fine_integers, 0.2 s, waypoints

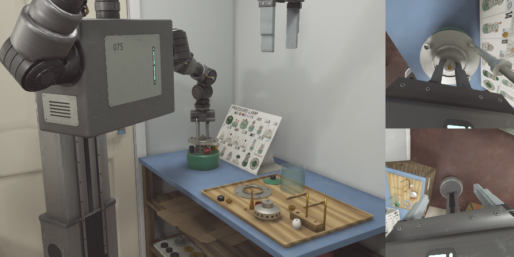R 555 -102 607, 0 0 -100, 0 -100 0, 110. L -143 803 144, 0 0 -100, 83 55 0, 27. Base. Camera 832 -853 639, -51 83 -23, 85 52 -2
55516,-10239,60710,-31401,24,25,11000,-14291,80251,14439,14801,27655,-41,2687,0,0,0

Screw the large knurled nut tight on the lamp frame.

55589,-10168,60734,-31401,23,28,11000,-14368,80209,14485,24990,18978,-59,2386,0,0,-5
